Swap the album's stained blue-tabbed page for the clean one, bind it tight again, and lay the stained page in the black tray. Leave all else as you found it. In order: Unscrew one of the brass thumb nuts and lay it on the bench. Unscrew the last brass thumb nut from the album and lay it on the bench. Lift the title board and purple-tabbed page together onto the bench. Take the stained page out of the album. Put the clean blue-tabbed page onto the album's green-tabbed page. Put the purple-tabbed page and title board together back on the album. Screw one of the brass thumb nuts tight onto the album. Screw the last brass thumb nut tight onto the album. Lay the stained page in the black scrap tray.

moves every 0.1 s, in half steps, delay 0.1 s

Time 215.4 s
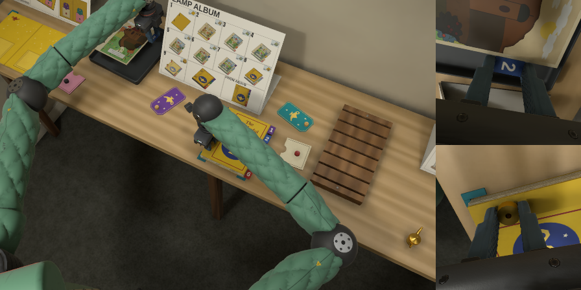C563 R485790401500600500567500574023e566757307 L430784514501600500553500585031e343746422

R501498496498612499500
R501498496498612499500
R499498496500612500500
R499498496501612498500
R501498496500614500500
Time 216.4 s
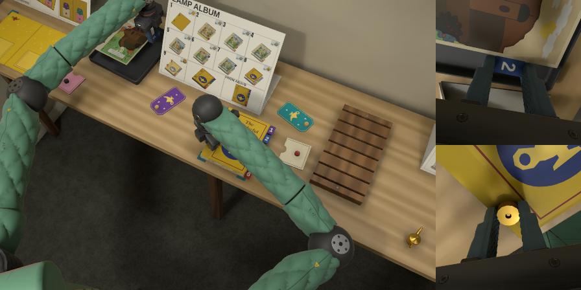C563 R485790401500600500538500408023e565762308 L430784514501600500553500585031e343746422

R499498498500614500500
R501498498500614500500
R501498498500584500500
R501498498500544500500
hold
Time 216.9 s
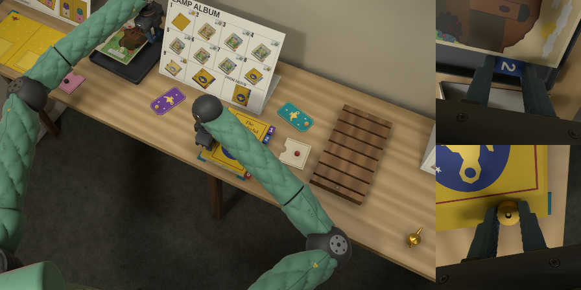C563 R485790401500600500453500412023e565765308 L430784514501600500553500585031e343746422

hold
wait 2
R501498498500500500515
R501498498500500500510
hold
hold
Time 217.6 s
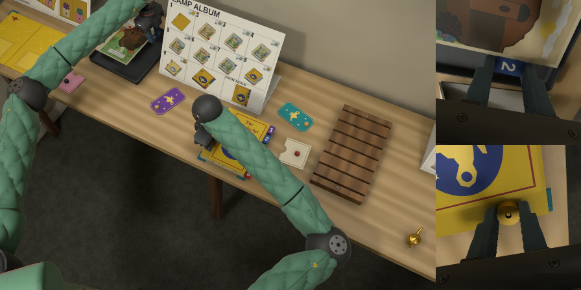C563 R485790401500600500451500413038e565765308 L430784514501600500553500585031e344746422

hold
hold
R499496496500492500500
R499496498500454500500
R501496498499414502500
R501496498499392502500
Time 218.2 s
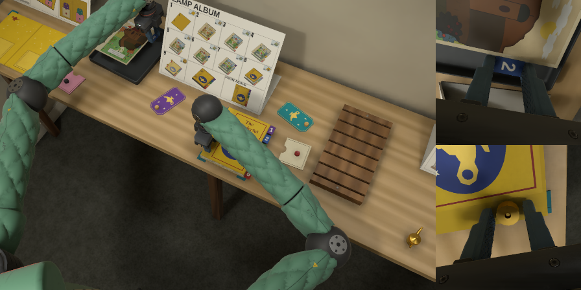C563 R485790401500600500471500404033e565764308 L430784514501600500553500585031e343746422

R501498496500388500500
R501498496502388501500
R501496498502386501500
R501496498500390500500
R501496498500388500500
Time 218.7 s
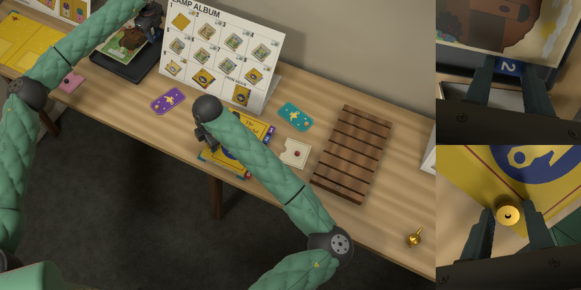C563 R485790401500600500565500424033e565761308 L430784514501600500553500585031e343746422

R501498498500388500500
R501498496499386502500
R501498496499388502500
R501496498502386501500
R501496498502386501500
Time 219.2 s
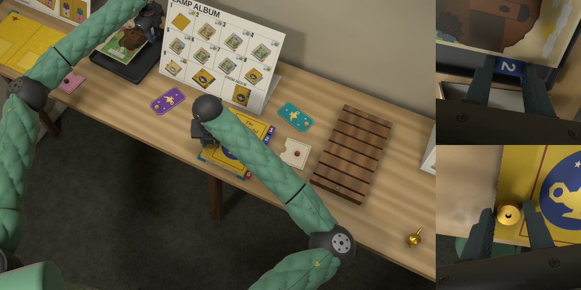C563 R485791401500600499599500515033e566759308 L430784514501600500553500585031e343746422

R501496498500388500500
R501496498500388500500
R501496498500388500500
R501498496499386502500
R501498496499386502500
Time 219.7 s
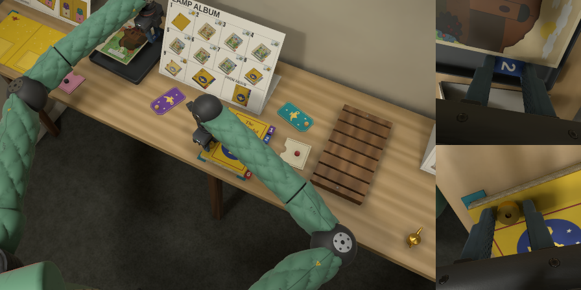C563 R485790401500600500540500592033e566757308 L430784514501600500553500585031e343746422

R501498498500388500500
R499496498500386500500
R499496498500390500500
R501496498499388502500
R501496498499388502500
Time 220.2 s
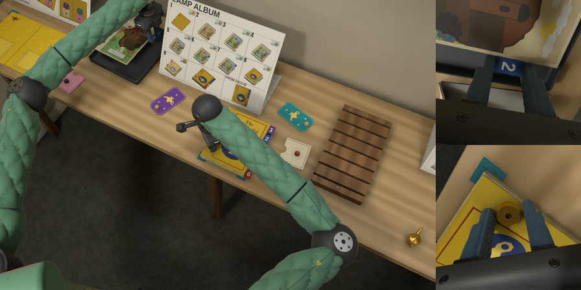C563 R485790401500600500443501582033e567755308 L430784514501600500553500585031e343746422

R501498498500388500500
R501498496502388501500
R501498496502386501483
R501496498500416500500
R501496498500460500500
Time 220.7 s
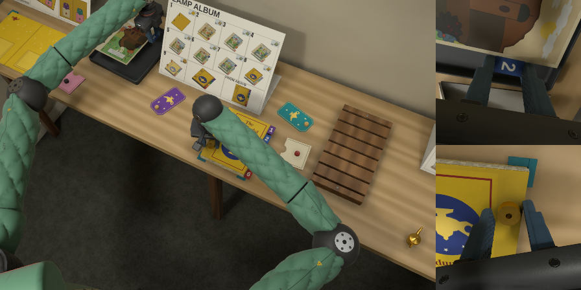C563 R485791401500600500400500498033e567754307 L430784514501600500553500585031e343746422

hold
hold
R499498498500500500500
hold
hold
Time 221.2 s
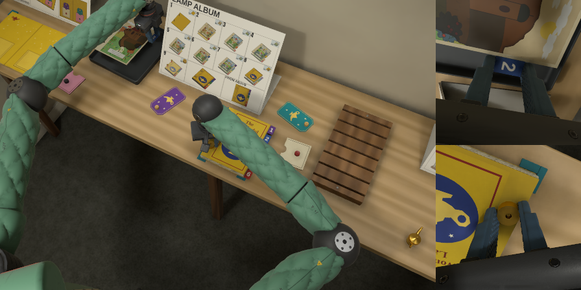C563 R485790401500600500401500488024e567754307 L430784514501600500553500585031e343746422

hold
R501498498500528500490
R501498498500572500500
R501498498500602500500
R501498498500612500500e494508507
R501498498500610500500
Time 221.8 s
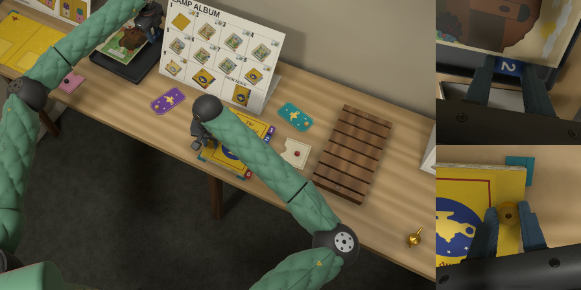C563 R485790401500600500408500540024e567755307 L430784514501600500553500585031e343746422

R501498498500612500500
R501498498500612500500
R501498498500614500500
R501498498500614500500
R501498496500614500500
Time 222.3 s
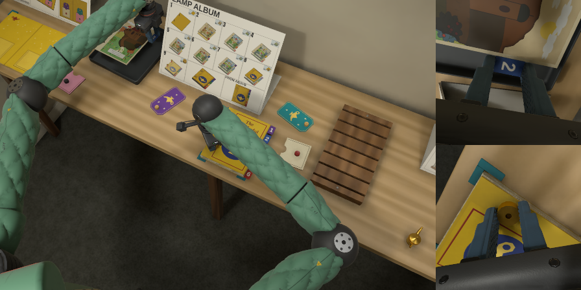C563 R485790401500600500484500599024e567756307 L430784514501600500553500585031e343746422

R501498496498614499500
R501498496498612499500
R501498496500614500500
R501498496500614500500
R501498496500614500500
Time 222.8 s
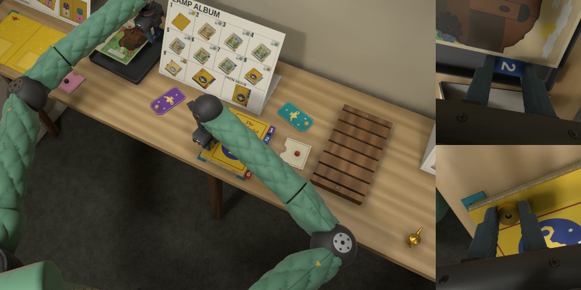C563 R485790401500600500575500566024e566758308 L430784514501600500553500585031e343746422

R501498496498612499500
R501498496498612499500e494508507
R499498496500612500500
R499498496500612500500
R501498496500614500500
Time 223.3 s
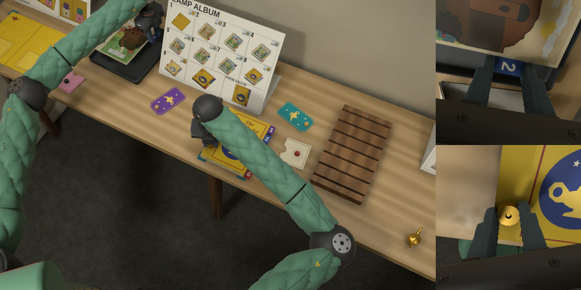C563 R485791401500600500596500471024e566760308 L430784514501600500553500585031e343746422

R501498496500612500500
R501498496500612500500
R499498496500612500500
R499498498498614499500
R499498498498614499500
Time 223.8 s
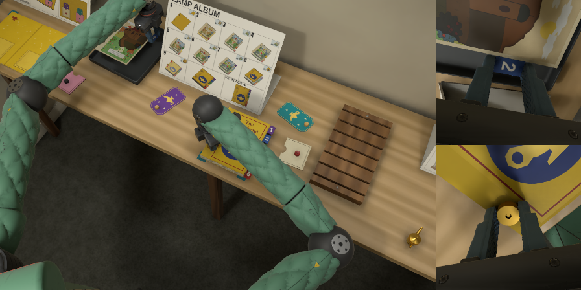C563 R485791401500600500526500404024e565763308 L430784514501600500553500585031e343746422

R499498498500614500500
R501498498500598500500
R501498498500558500500
R501498498500520500500
hold
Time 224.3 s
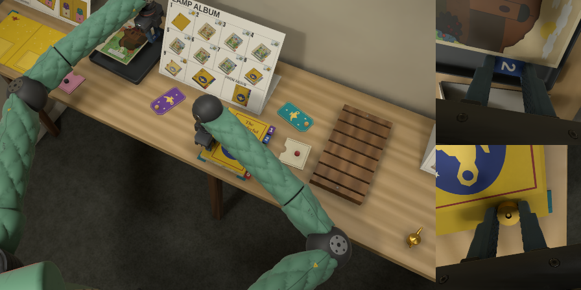C563 R485791401500600500452500412024e565765308 L430784514501600500553500585031e343746422

hold
R501498498500500500515
R501498498500500500509
hold
hold
hold
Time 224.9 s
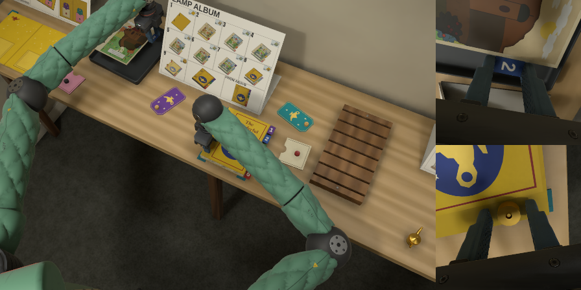C563 R485791401500600500452500412033e565765308 L430784514501600500553500585031e343746422

hold
R499496496500486500500
R499496498500446500500
R501498498500406500500
R501498498500388500500
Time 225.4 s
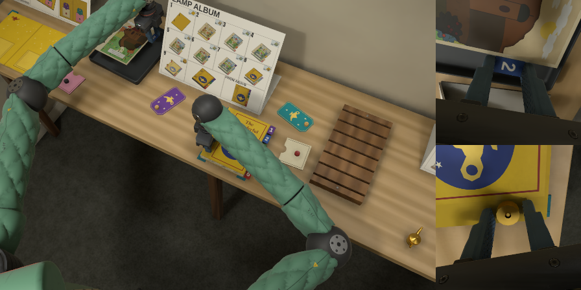C563 R485791401500600499484499401033e565764308 L430784514501600500553500585031e343746422

R501498496500384500500
R501496496500384500500
R501496498499386502500
R501496498499386502500
R501496498501386502500
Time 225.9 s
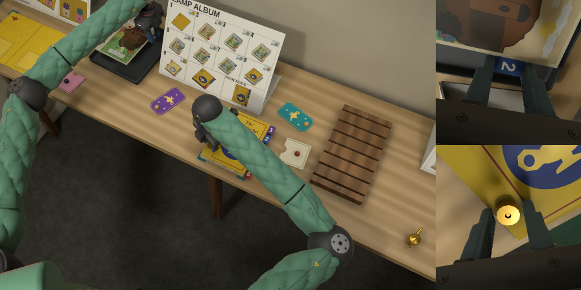C563 R485791401500600499577499436033e565761308 L430784514501600500553500585031e343746422

R501496496502384501500
R501498496500386500500
R501498498500384500500
R501496498500386500500
R501496498502382501500
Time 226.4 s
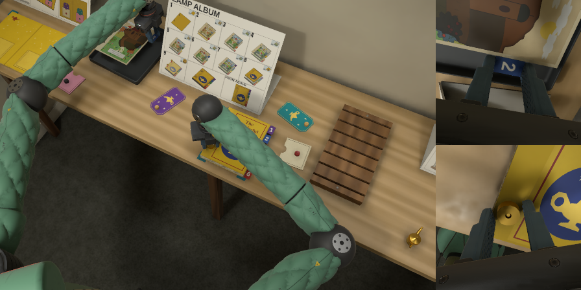C563 R485791401500600499594500533033e566758308 L430784514501600500553500585031e343746422

R501496498499384502500
R501498498499386502500
R501498498500386500500
R501498496502386501500
R499496498500384500500
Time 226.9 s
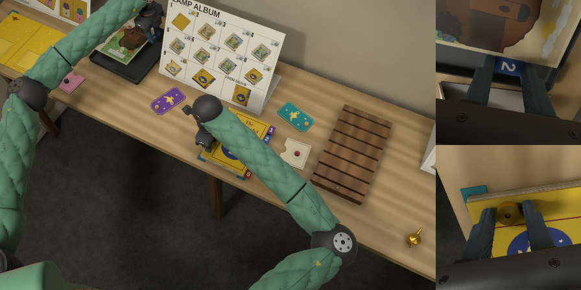C563 R485791401500600500520500598033e567757307 L430784514501600500553500585031e343746422

R501496498500384500500
R501496498499386502500
R501496496499386502500
R501496496500388500500
R501498498500386500500
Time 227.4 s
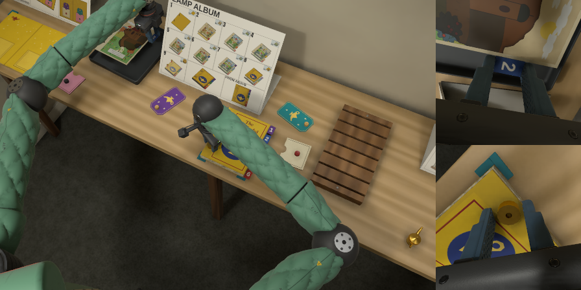C563 R485791401500600500426500568033e567755307 L430784514501600500553500585031e343746422

R501498498500386500500
R499498498500392500483
R499496498500432500500
R501496498500474500500
R501496498
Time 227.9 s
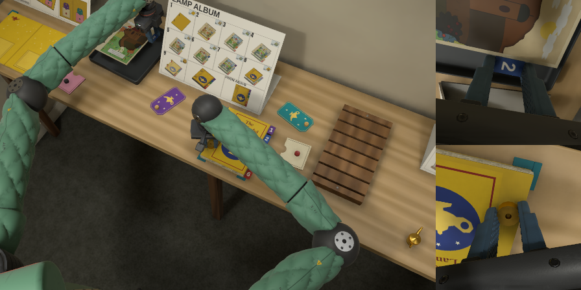C563 R485791401500600499400500502022e567754307 L430784514501600500553500585031e343746422

R501496498500508500500
R501496498502546501500
R501496498502588501490
R501496498500610500500
R501496498500612500500
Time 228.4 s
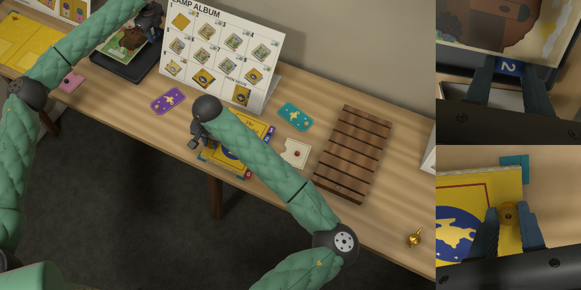C563 R485791401500600500414500551022e567755307 L430784514501600500553500585031e343746422

R501496498500616500500
R501496496500614500500
R501496496500616500500e497506503
R501496496500616500500
R501496496501614498500
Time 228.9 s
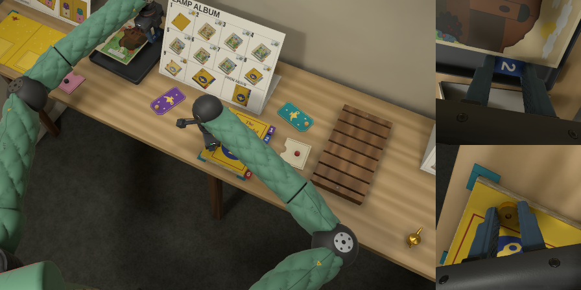C563 R485791401500600500500500600022e567756307 L430784514501600500553500585031e343746422

R501496498501614498500
R501496498500616500500
R501496496500616500500
R501496496500618500500
R501496496500614500500
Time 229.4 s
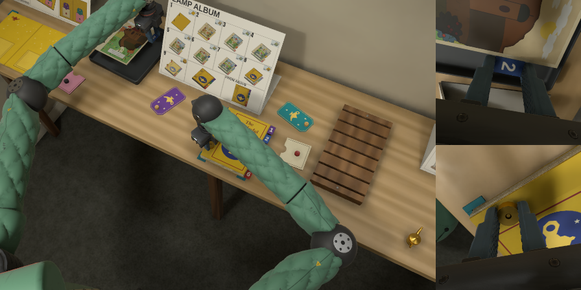C563 R485791401500600500586500551022e566758307 L430784514501600500553500585031e343746422

R501496496500614500500
R501496496500616500500
R501496496500614500500
R501496496500614500500
R501496496500616500500
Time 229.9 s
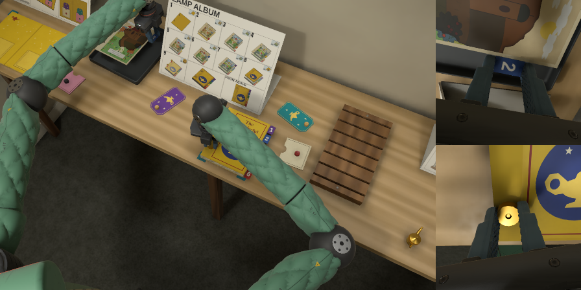C563 R485791401500600500589500454022e566761308 L430784514501600500553500585031e343746422

R501496496500616500500
R501496498500616500500
R501496498500614500500
R501496498500614500500
R501496498500618500500
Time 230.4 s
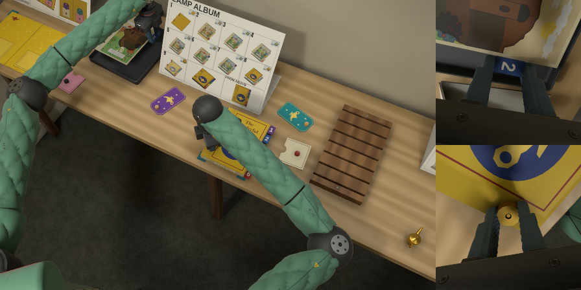C563 R485791401500600500506500400022e565764308 L430784514501600500553500585031e343746422

R501498498500614500500
R499496496500580500500e494506507
R499496496500538500500
hold
hold
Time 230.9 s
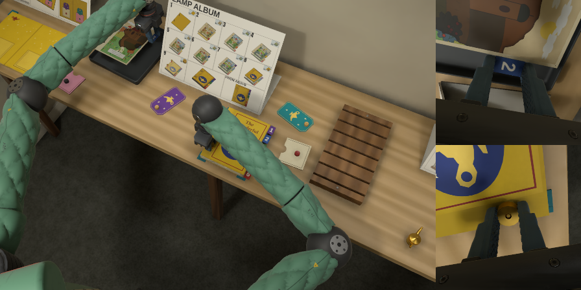C563 R485791401500600500452500412022e565764308 L430784514501600500553500585031e343746422

R501496498500500500514
R501496498500500500511
hold
hold
R501498496500498500500
R499498496500470500500e504472501
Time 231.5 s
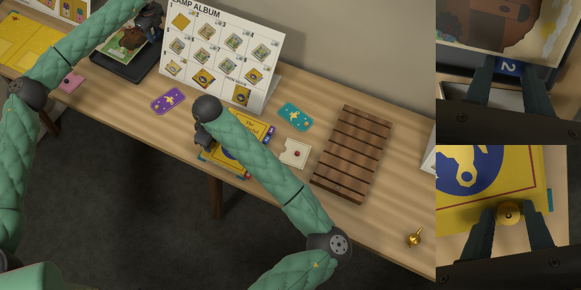C563 R485791401500600500452500412033e565764308 L430784514501600500553500585031e343746422

R501498498500432500500e506462500
R501494498500410500500
R501498498499406502500
R501498498499404502500
R501496498500406500500
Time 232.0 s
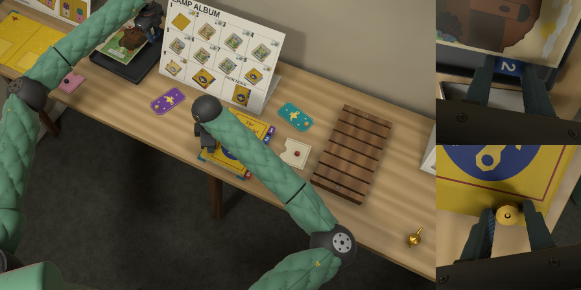C563 R485791401500600499515499401033e566758308 L430784514501600500553500585031e343746422

R501496496500436500500
R501496496500470500500
hold
R499496498502500501483
hold
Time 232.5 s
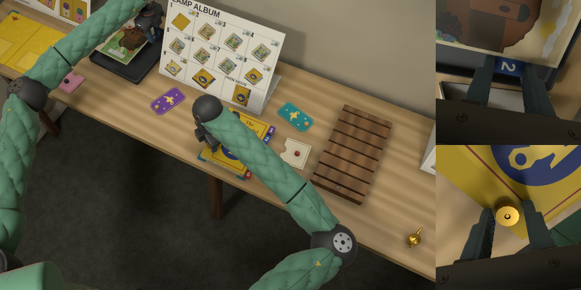C563 R485791401500600499551499414033e566757307 L430784514501600500553500585031e343746422

hold
R501498498
hold
hold
R501498498500504500500
R501498498500532500490
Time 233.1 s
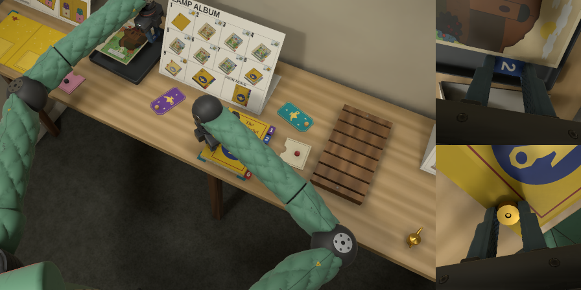C563 R485791401500600500550500413024e566757307 L430784514501600500553500585031e343746422

R501498498500568500500
R501498498500590500500
R501498498500598500500e494508507
R501498498500598500500
R501498498500596500500
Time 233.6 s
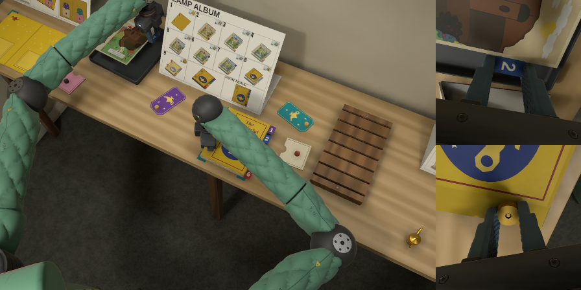C563 R485791401500600500479500402022e566758308 L430784514501600500553500585031e344746422

R501498498500568500500
R501498498500532500500
hold
hold
R501498496500502500522
hold
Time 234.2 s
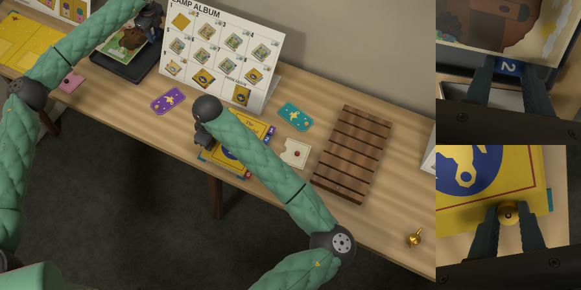C563 R485791401500600500451500413022e566759308 L430784514501600500553500585031e344746422

hold
hold
R501494498
R501478498e498478506
R501458498502498501503e500446506
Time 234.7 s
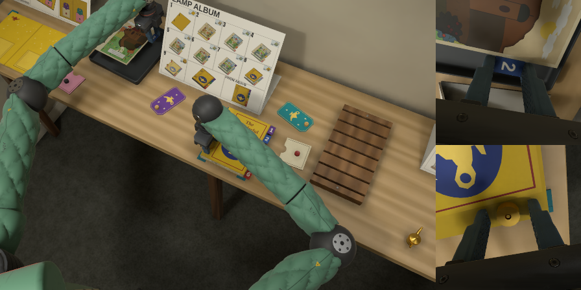C563 R485791401500600499450499413044e566757308 L430784514501600500553500585031e343746422

R510432493507486498500e510440493 L500508494499500502500
R523416484516470496505e519452476 L500524492
R541424474526448491500 L500534492499500502500
R553448467534432485506 L502532494
R559466463536426477500 L502532494
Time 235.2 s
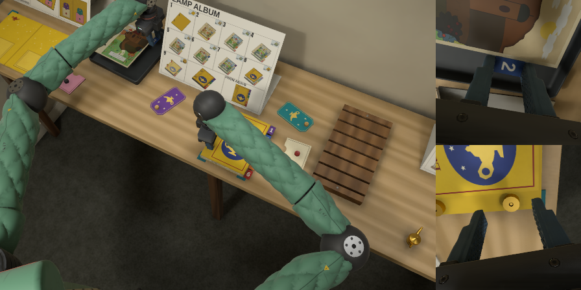C563 R491775398504599513476514404058e574745297 L430789513500600499553501585031e343748422

R560466463535424471505 L501530496
R558466465533426466500 L499520498
R558466465532428461506 L498510499
R560464463531432457500e540492397 L499502498
R561462461531432451505e538490390
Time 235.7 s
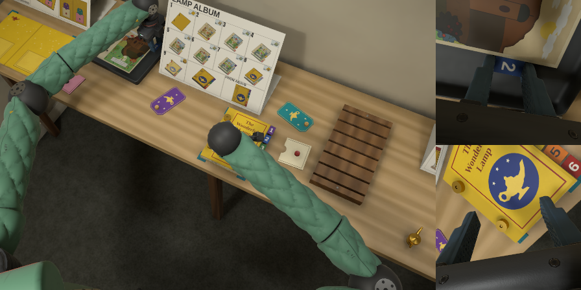C563 R506766389511587547547537420069e586742271 L430796513500600499553501585031e342751422

R561462461530436446500e532492388
R559460463529440444506e525496391 L501494498
R560462463526444437500
R559462463525450434500
R539472474517466455500
